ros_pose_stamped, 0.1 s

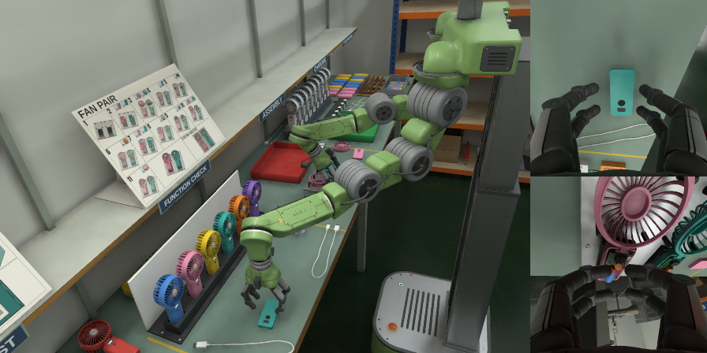R 427 -49 62, -48 -30 -83, 32 -94 15, 15, tips 18 -16 130, 18 16 130, -18 16 130, -18 -16 130. L 443 629 45, 0 0 -100, -99 -11 0, 56, tips 18 36 146, 18 -36 147, -18 -36 147, -18 36 147. Base. Camera 54 1283 913, 40 -76 -51, -91 -41 -10
right_pose: {position: {x: 0.4271, y: -0.0487, z: 0.0624}, orientation: {x: 0.947, y: 0.134, z: -0.268, w: 0.119}}
right_gripper: {position: 0.0154}
right_thumb: {thumb_x: 0.0183, thumb_y: -0.0159, thumb_z: 0.1305}
right_index: {index_x: 0.0184, index_y: 0.0155, index_z: 0.1302}
right_middle: {middle_x: -0.0184, middle_y: 0.0161, middle_z: 0.1303}
right_ring: {ring_x: -0.0184, ring_y: -0.0161, ring_z: 0.1302}
left_pose: {position: {x: 0.4431, y: 0.6292, z: 0.0446}, orientation: {x: -0.744, y: 0.669, z: 0.001, w: 0.001}}
left_gripper: {position: 0.0562}
left_thumb: {thumb_x: 0.0182, thumb_y: 0.0363, thumb_z: 0.1464}
left_index: {index_x: 0.0184, index_y: -0.0359, index_z: 0.1469}
left_middle: {middle_x: -0.0184, middle_y: -0.0357, middle_z: 0.1466}
left_ring: {ring_x: -0.0184, ring_y: 0.0362, ring_z: 0.1465}
base: {forward: 0.0000, left: 0.0000, turn_left: 0.000}

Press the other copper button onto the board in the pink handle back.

right_pose: {position: {x: 0.4217, y: -0.0512, z: 0.0547}, orientation: {x: 0.946, y: 0.138, z: -0.268, w: 0.120}}
right_gripper: {position: 0.0109}
right_thumb: {thumb_x: 0.0183, thumb_y: -0.0124, thumb_z: 0.1305}
right_index: {index_x: 0.0184, index_y: 0.0120, index_z: 0.1302}
right_middle: {middle_x: -0.0184, middle_y: 0.0126, middle_z: 0.1303}
right_ring: {ring_x: -0.0184, ring_y: -0.0126, ring_z: 0.1302}
left_gripper: {position: 0.0563}
left_thumb: {thumb_x: 0.0182, thumb_y: 0.0361, thumb_z: 0.1471}
left_index: {index_x: 0.0184, index_y: -0.0362, index_z: 0.1469}
left_middle: {middle_x: -0.0184, middle_y: -0.0356, middle_z: 0.1467}
left_ring: {ring_x: -0.0184, ring_y: 0.0364, ring_z: 0.1469}
